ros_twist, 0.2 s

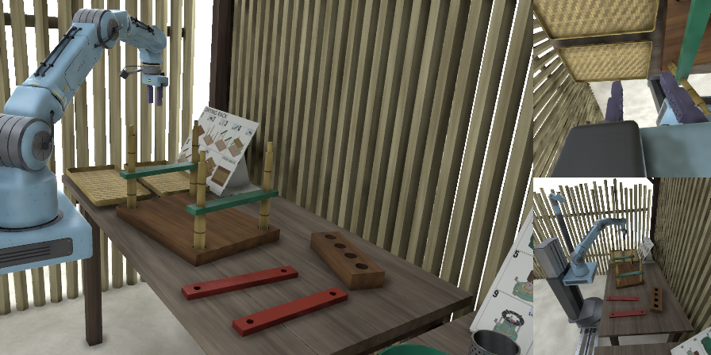R 538 445 1074, 1 1 -100, 14 -99 -1, 48. Base. Camera -93 -1128 1308, 56 78 -28, 82 -57 8

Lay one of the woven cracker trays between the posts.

twist: {linear: {x: 0.000, y: 0.000, z: 0.000}, angular: {x: 0.00, y: 0.00, z: 0.00}}
gripper: {position: 0.048}
cmd_vel: {linear: {x: 0.008, y: 0.115}, angular: {z: 0.00}}
